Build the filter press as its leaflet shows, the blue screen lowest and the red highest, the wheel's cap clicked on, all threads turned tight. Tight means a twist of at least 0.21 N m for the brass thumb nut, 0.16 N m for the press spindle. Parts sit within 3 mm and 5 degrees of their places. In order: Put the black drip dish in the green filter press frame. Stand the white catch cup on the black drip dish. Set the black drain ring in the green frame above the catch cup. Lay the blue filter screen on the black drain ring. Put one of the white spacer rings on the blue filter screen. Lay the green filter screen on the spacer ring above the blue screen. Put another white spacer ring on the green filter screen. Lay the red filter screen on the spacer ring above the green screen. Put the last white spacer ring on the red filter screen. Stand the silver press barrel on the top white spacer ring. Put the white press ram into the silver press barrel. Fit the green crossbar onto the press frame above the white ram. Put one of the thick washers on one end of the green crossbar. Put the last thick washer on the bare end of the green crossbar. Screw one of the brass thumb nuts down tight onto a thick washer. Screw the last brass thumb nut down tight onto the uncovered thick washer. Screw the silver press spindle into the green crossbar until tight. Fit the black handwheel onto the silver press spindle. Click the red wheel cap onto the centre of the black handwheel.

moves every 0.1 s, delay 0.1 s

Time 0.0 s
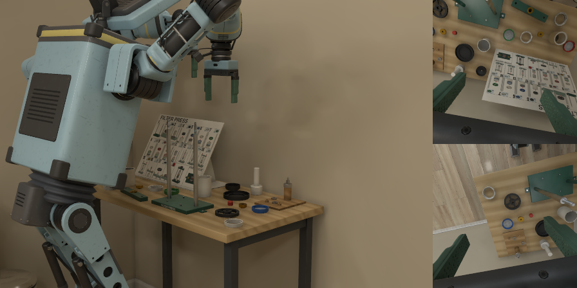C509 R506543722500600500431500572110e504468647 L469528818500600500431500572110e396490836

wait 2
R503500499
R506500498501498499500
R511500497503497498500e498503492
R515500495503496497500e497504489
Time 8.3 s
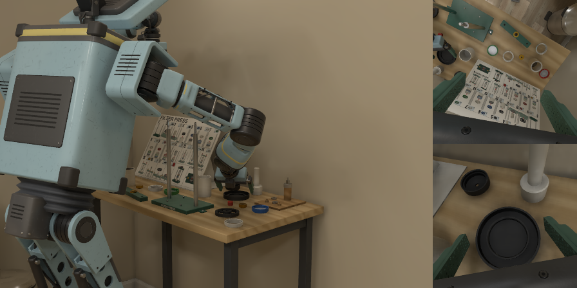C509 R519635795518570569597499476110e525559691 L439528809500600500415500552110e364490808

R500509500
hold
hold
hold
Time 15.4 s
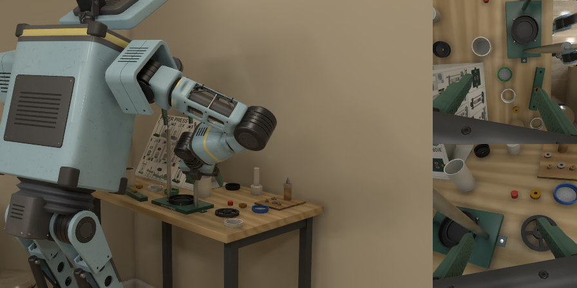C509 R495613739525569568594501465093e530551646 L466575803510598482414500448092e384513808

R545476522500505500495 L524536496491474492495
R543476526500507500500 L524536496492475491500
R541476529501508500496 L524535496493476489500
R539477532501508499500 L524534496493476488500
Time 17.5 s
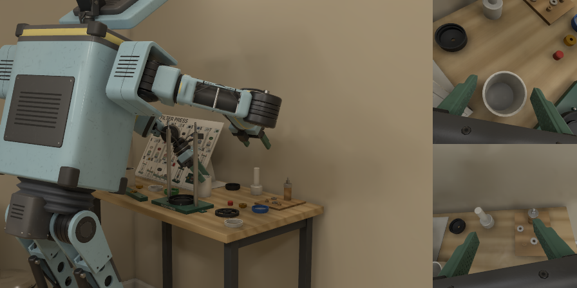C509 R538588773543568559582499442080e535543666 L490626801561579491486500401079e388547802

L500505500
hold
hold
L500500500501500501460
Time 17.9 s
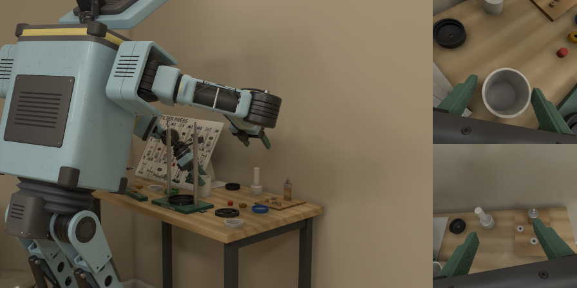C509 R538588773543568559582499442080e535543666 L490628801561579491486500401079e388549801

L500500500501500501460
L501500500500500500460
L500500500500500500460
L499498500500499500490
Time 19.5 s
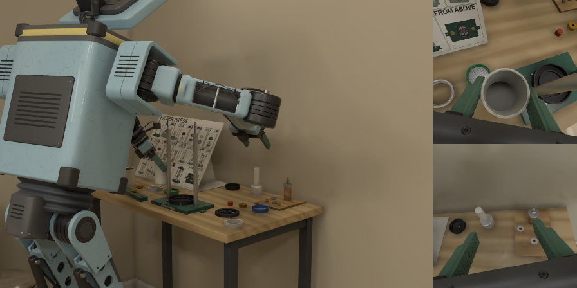C509 R538588773543568559582499442080e535543666 L449613791560579514523500403059e351545814

L494500453500483500500e529532484
L504503449500483500500e545536477
L514504450500482500500e556537468
L521504454500482500500e561526463
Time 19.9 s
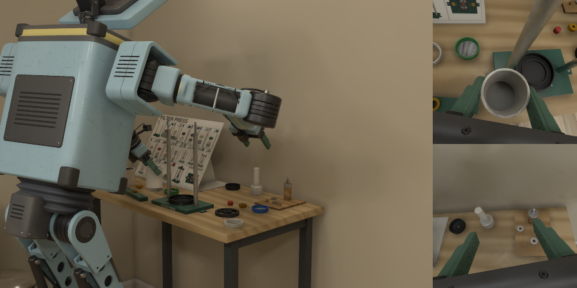C509 R538588773543568559582499442080e535543666 L446613771555579528546499411059e362557809

L525505464500484500500e559508466
L526506476501488500500e551494473
L525507492500492500500e536487484
L522507504500496500500e522485493
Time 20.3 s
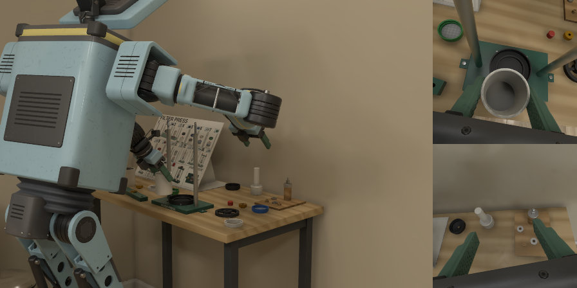C509 R538588773543568559582499442080e535543666 L457615756547579541566500425059e386563796

L513504506e510490498
Le503496500
L500500500499500500500
hold
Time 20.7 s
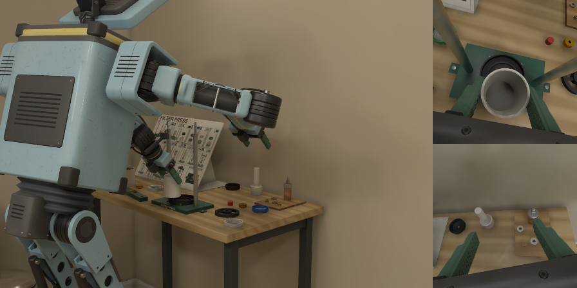C509 R538588773543568559582499442080e535543666 L463617758545579542569500427059e392559794

L502500502
L508501508
L515501514
L517503515
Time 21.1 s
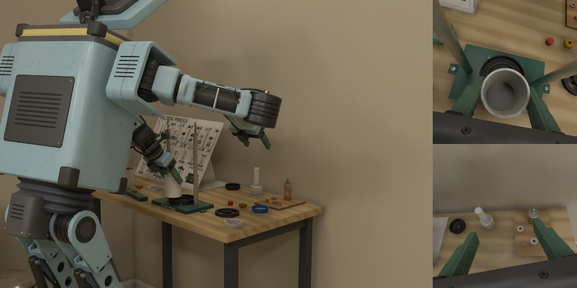C509 R538588773543568559582499442080e535543666 L465617759545579542569500427059e392558794

L515506513
L510508509
L506509505
L503508502
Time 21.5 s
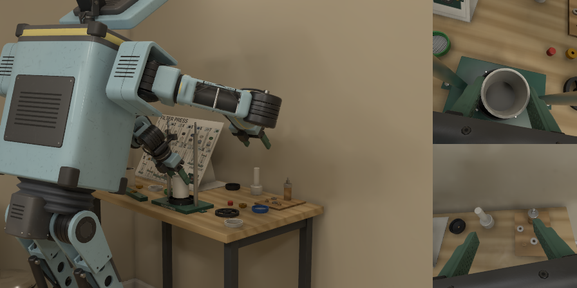C509 R538588773543568559582499442080e535543666 L471620765545579542569500427059e393558794

L501506501
L500506500
L500507500
L500505500
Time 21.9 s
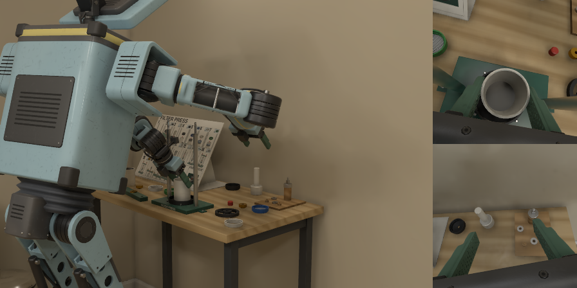C509 R538588773543568559582499442080e535543666 L471623766545579542569500427059e392559794

hold
hold
L500502500500500500513
hold
L500501500
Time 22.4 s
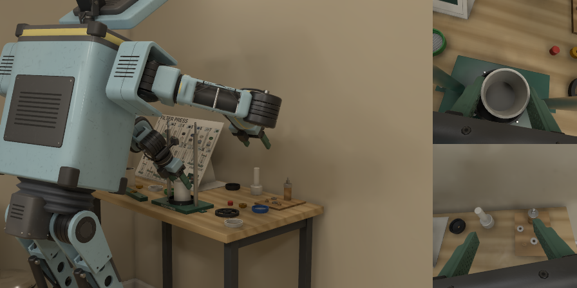C509 R538588773543568559582499442080e535543666 L471624766545579542569500427064e393560793

hold
R498504508500499500500 L496494497
R493513522501496500500 L491484493e501492504
R488521535501494500500 L486478491
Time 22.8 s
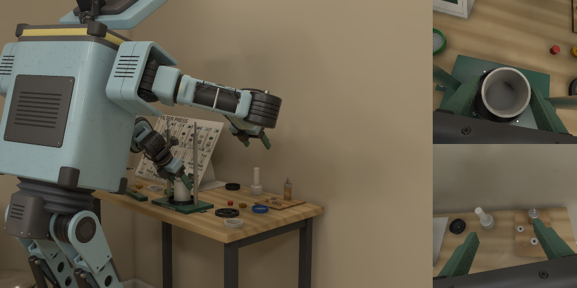C509 R538588774542568560582499443080e535544667 L471623765545579542569500427072e392560793

R486524542500493500500 L482478494
R484525545500492499500 L477483502500499500500
R484525546501491499500 L471489513
R484526546501491500500 L467494523500498501500e472492523
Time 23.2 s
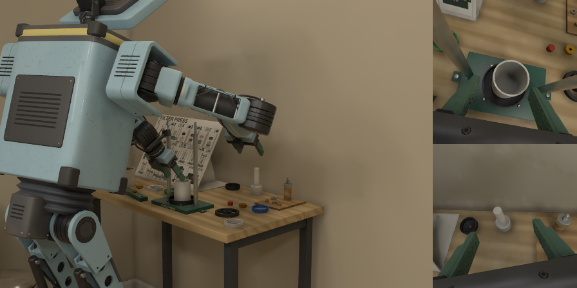C509 R531598791536568564588499452080e532550681 L463614763545579542569499428072e390556797

R485526546501492500500 L465498531e465490525
R484525546501492499500 L466500537500499500503e459489525
R484525546501492499500 L469501541500499500500e455487523
R485526544501492500500 L475501544e456485519
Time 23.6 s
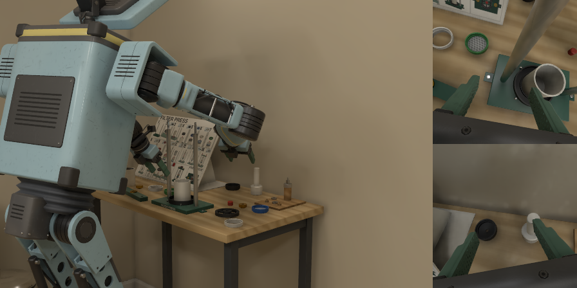C509 R524609810528567569593499463080e524557698 L448613775544579543570500429075e374552807

R487526541501492500500 L482500547500499500500e459483516
R489528532501494500500 L488500549500499500503e464483513
R493528520501496499500 L495499550e470484510
R497522509 L499498551e476485507
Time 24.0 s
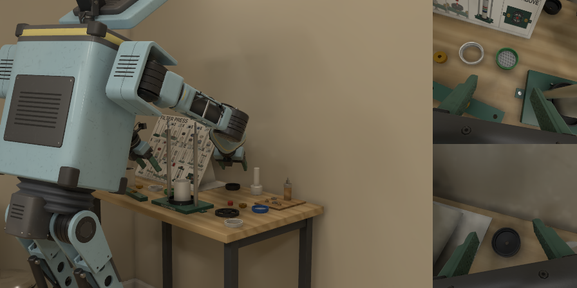C509 R517621827520566572596499474080e512560714 L439613794543579544571500430078e356546814

R500510502 L502498551500501500500e480485505
L503500550e484487504
L503500551500501500500e488489503
L502501547500502500500e492491502
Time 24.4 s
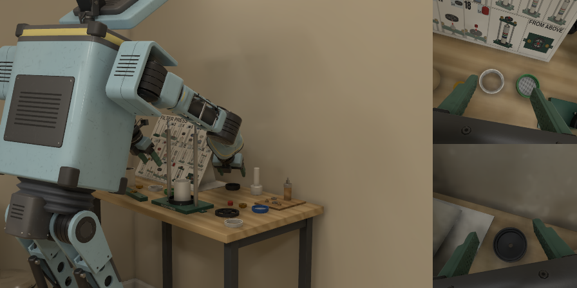C509 R516626830520566573597499475080e508563717 L438612816544579543571500429078e347539816

L502500540e496492501
L501500527
L501500512
hold
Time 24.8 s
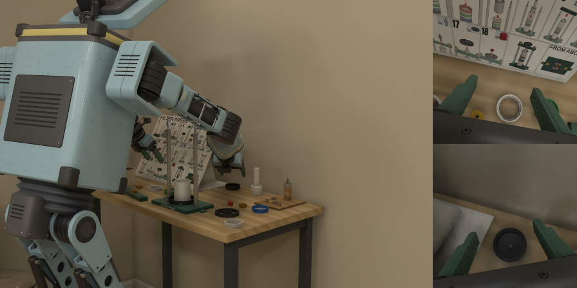C509 R516626830520566573597499475080e508563717 L438613833544579542569500428078e345536816

hold
hold
R500510500
R500519500
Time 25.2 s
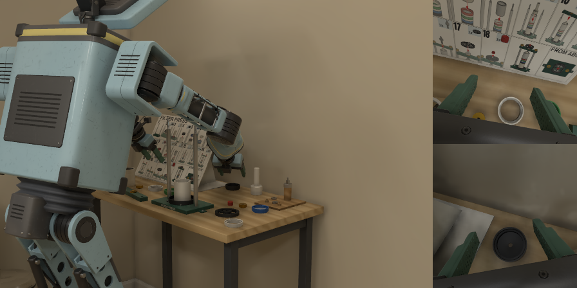C509 R516627830520566573597499475080e508563717 L439613834544579542569500428078e345536816

R499522500
R500518500
R500514500
R500509499
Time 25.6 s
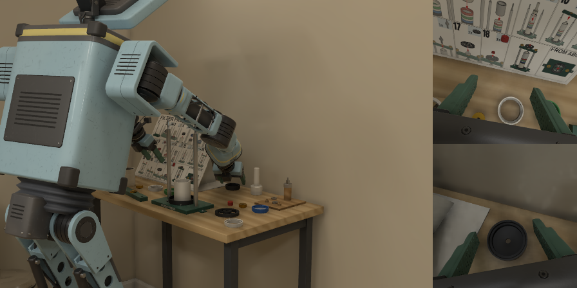C509 R516636830519566573597499475080e503566719 L439613834544579542569500428078e345536816

R500504500
hold
hold
R500500500500500500460
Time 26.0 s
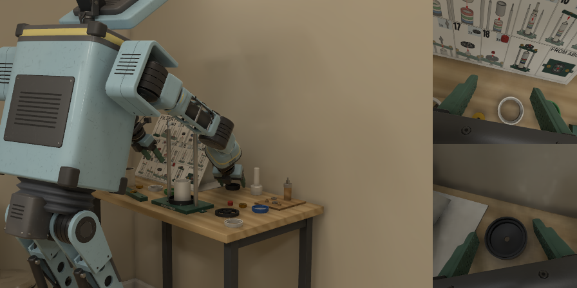C509 R516637830519566573597499475080e502567720 L439613834544579542569500428078e345536816

R500500500500500500460
R500500500500500500460
R500500500500500500460
R500497500500500500490
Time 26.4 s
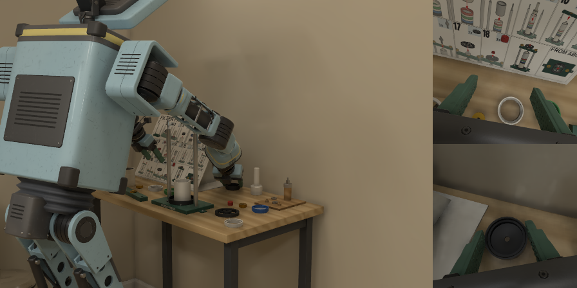C509 R516637830519566573597499475058e502567720 L439613834544579542569500428078e345536816

R498484498500500500490
R496468496500499500490
R491457491500497501500
R485454487500496501500
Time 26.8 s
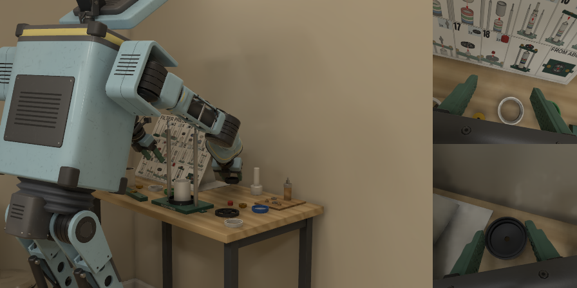C509 R515628828519566573597499476058e507565717 L439613834544579542569500428078e345536816

R482453484500495500500
R480453482500494500500
R479454481
R478456480499498500500
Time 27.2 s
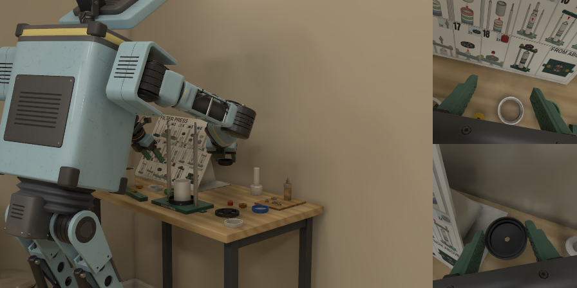C509 R507608821514565574599499483058e519557707 L439613834544579542569500428078e345536816

R476458478
R475460476500502501500
R474462474500505501500
R474464472500507500500
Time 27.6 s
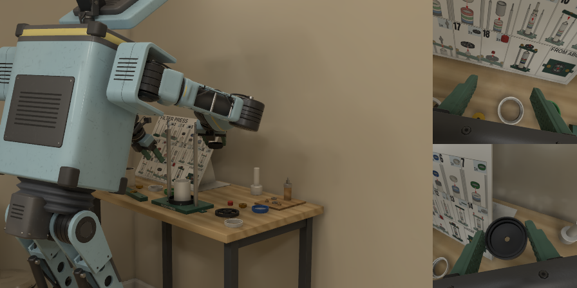C509 R498590810515565574598499481058e525550701 L439613834544579542569500428078e345536816

R472467470500509500500
R471471468499510500500
R470477464499511500500
R470484461500511500500
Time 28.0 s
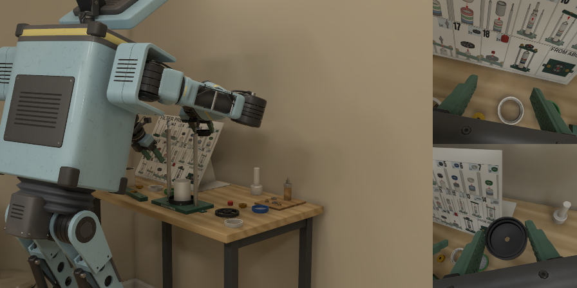C509 R487576796524565572595500468058e527547700 L439613834544579542569500428078e345536816

R471495458500510500500
R471506457499510500500
R473517459499509500500
R475526461499508500500
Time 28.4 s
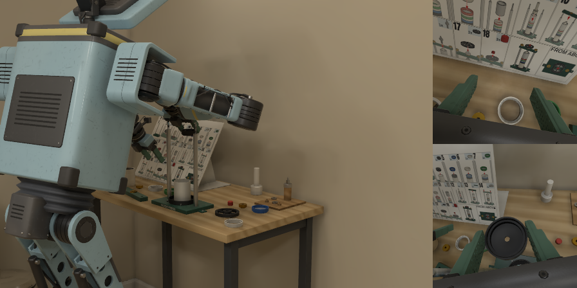C509 R475575778534565568589500455058e524550703 L439613834544579542569500428078e345536816

R478534465500506500500
R480539469500505500500
R484543473500504501500
R486545477499503501500
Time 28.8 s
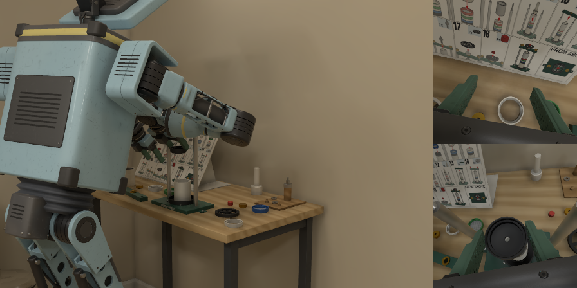C509 R467590763540565565585501447058e519561703 L439613834544579542569500428078e345536816

R491543485499503500500
R496537493
R503527502500501500500
R509518508
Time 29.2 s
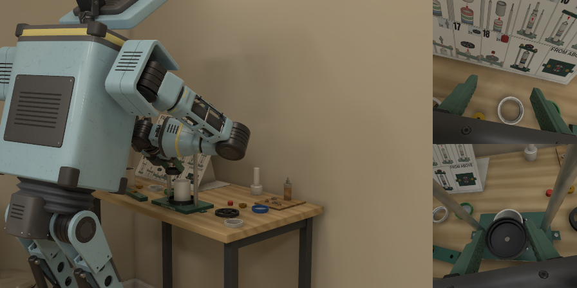C509 R464607757542566563583501444058e515571699 L439613834544579542569500428078e345536816

R507509508
hold
hold
hold
R505500506
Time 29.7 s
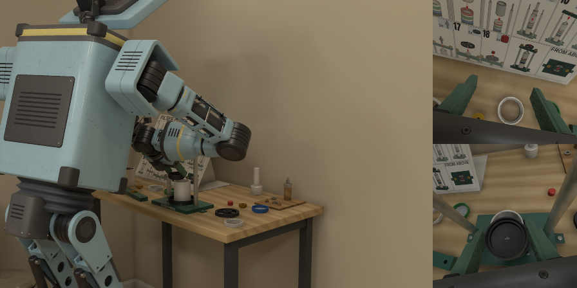C509 R466610760542566563583501444058e515571697 L439613834544579542569500428078e345536816

R509501512
R510502513
R509503511
R506504507
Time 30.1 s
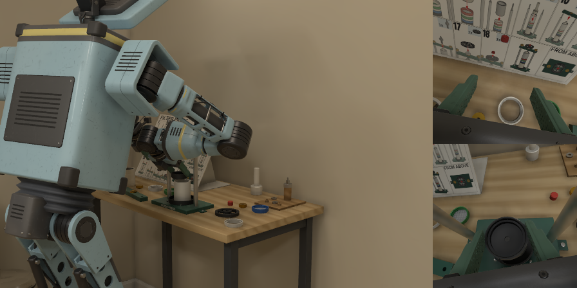C509 R469610764542566563583501444058e516570698 L439613834544579542569500428078e345536816

R503506504
R501506502
R500505501
R500506500
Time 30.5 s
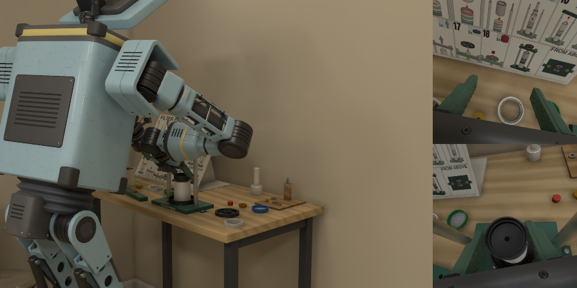C509 R470613766542566563583501444058e517569697 L439613834544579542569500428078e345536816

R500507500
R500505500
hold
hold
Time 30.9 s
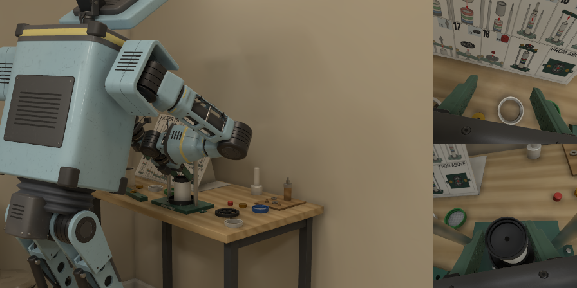C509 R470615766542565563583500444058e516570697 L439613834544579542569500428078e345536816

R500501499500500500514
hold
hold
R500500500
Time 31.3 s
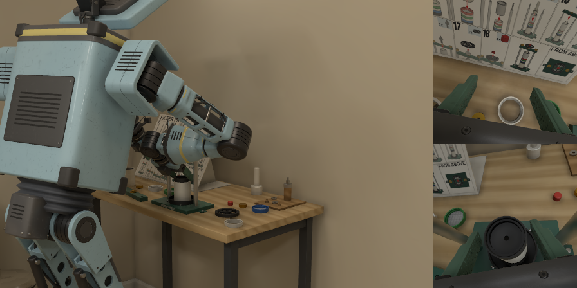C509 R470615766542565563583500444072e516570697 L439613834544579542569500428078e345536816

R499498500 L498500500
R497487496e502495505 L487501503500501500500
R494472493499500501500 L475503505500503500500
R496459496 L465504507500503500500
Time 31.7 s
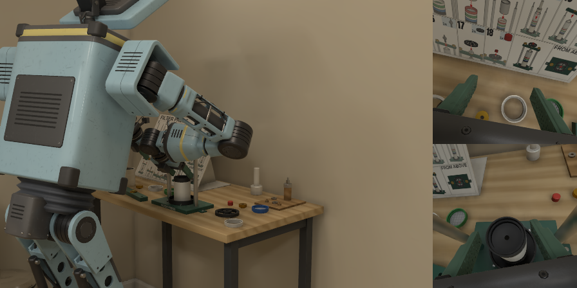C509 R470611765542565563583501444072e516570698 L435613834545579542569500427078e343536816

R500450502 L461504508500503500500e463495497
R504447508499501501500 L465504508500503500500e468494496
R508447512498501501500 L474503506e475495496
R513449515 L486501503500501500500
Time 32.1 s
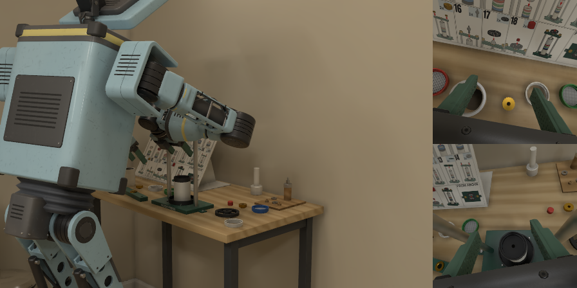C509 R470590766541567561582501443072e519563703 L420615837547579540565500424078e328534814

R518453516498500501500 L495501501
R525461517498501502500
R531471518498501502503
R538484516
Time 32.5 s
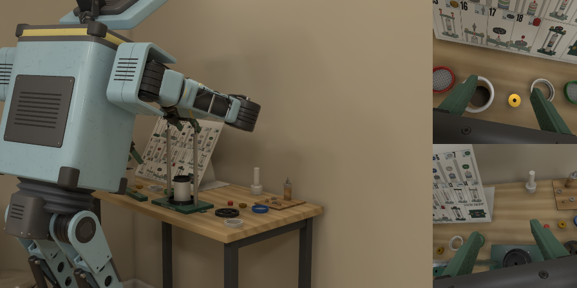C509 R479572774541570559582500443072e522551706 L417615837547579540565500424078e325534814

R542496513499501501500
R546511506498501501500
R547521499498500501500
R544530493499500501500
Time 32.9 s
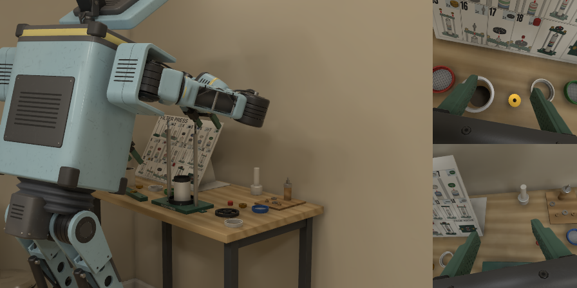C509 R497572779541572556581499442075e529546697 L417615837547579540565500424078e325534814

R541534489499500501504
R538538486499501501500
R537539485499504501500
R536542485499507502500
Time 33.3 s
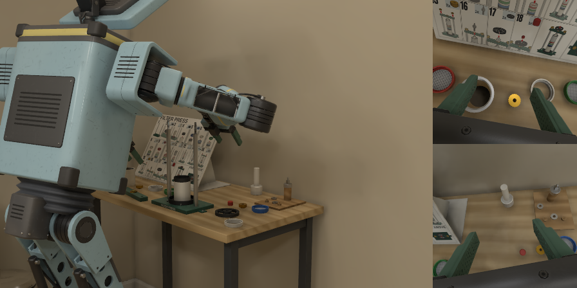C509 R515587775540574554581500441079e533548680 L417615837547579540565500424078e325534814

R534543485499509502500
R532544484498512501500 L500500500
R529544484498515501500
R525539486499514501500
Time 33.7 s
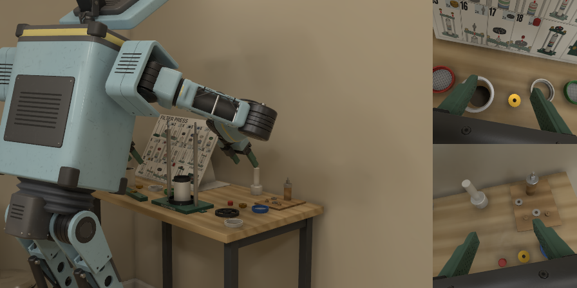C509 R529606769546576545571500429079e532552672 L417615837547579540565500424078e325534814

R520532488499511501500
R511518493500507501500
R503506498
hold
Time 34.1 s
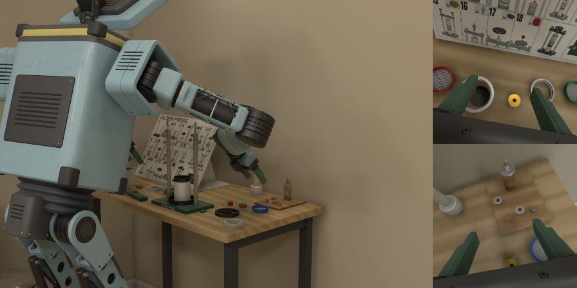C509 R537617765551577538560500420079e530557672 L417615837547579540565500424078e325534814

hold
B497498500
B487491501
B475484501
B469480502
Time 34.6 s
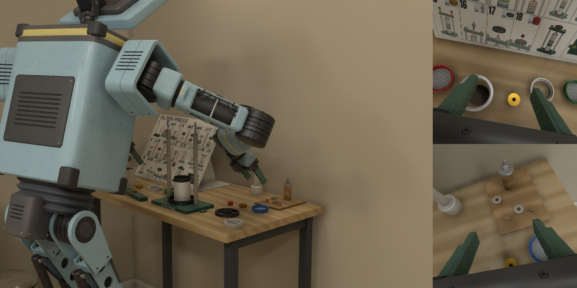C509 R536618764551577538560500420079e530557669 L417616836547579539565499424078e325534811

B472482502
R500500500 B483489501
hold
hold
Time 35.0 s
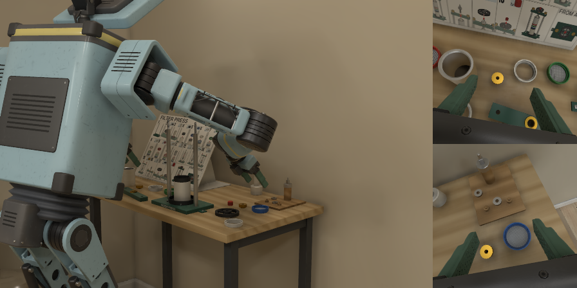C509 R536617749550577539561501420079e531557656 L417614820547579540565500424078e324534797

hold
hold
hold
hold
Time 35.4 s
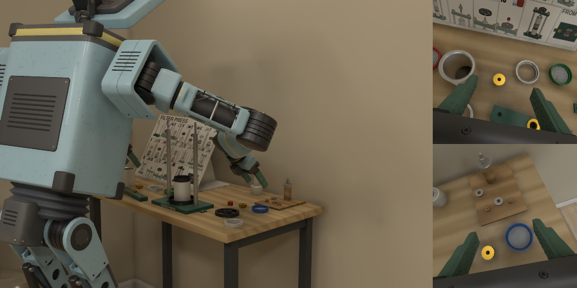C509 R536617751550577539561500420079e531557657 L417615822547579540565500424078e324534798

hold
hold
hold
R505510496499502501500
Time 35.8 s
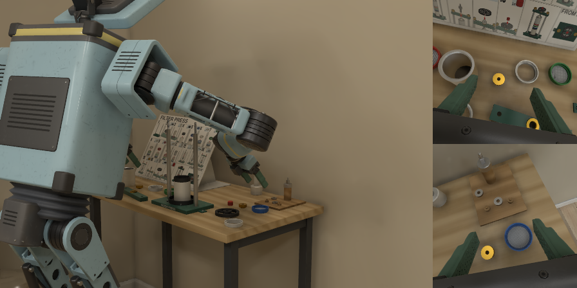C509 R536617751550577539561500420079e531557657 L417615822547579540565500424078e324534798

R510521493499504501500
R510524494499504501500
R507520496499503501500
R503512497
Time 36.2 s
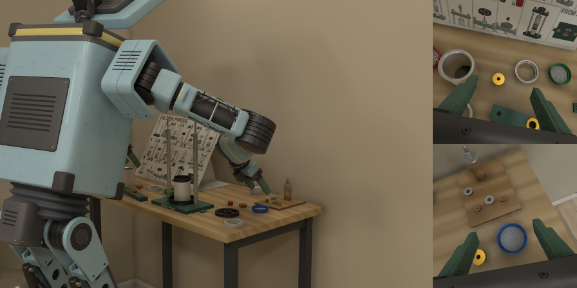C509 R540624749551578535557500418079e530559657 L417615822547579540565500424078e324534798

hold
R500500500
hold
R500502500
R500510500
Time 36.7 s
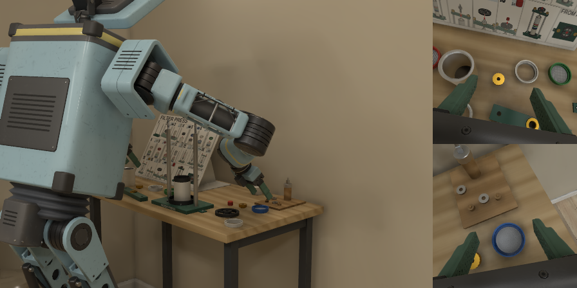C509 R540627748551579534556500417079e529560657 L417615822547579540565500424078e324534798

R500518500
R500521500
R500518500
R499513500
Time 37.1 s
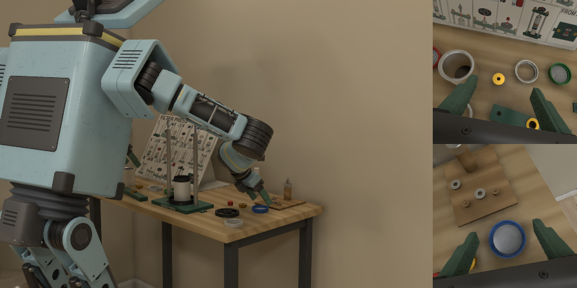C509 R541633748551579534556500417079e528563658 L417615822547579540565500424078e324534798

R500509500
hold
hold
hold
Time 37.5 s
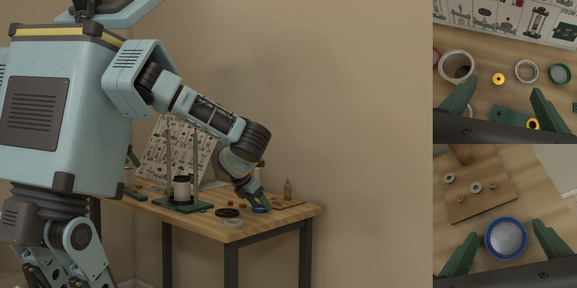C509 R540638748551579534556500417079e527565659 L417615822547579540565500424078e324534798

R500500500500500500460
R500500500500500500460
R500500500500500500460
R500500500500500500460
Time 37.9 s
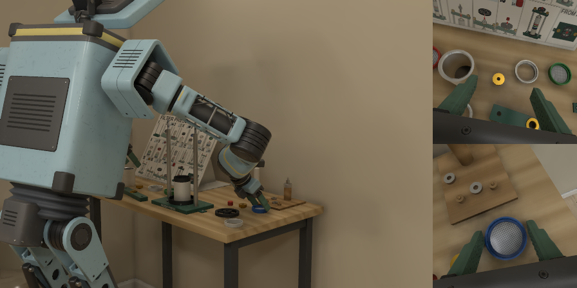C509 R540638748551579534556500417059e527565659 L417615822547579540565500424078e324534798

R500500500500500500490
R500500500500500500490
R498493500500500500490 L493502502500503500500
R495481499 L482507505500508500500
R486473497500498500500 L470511508500512500500
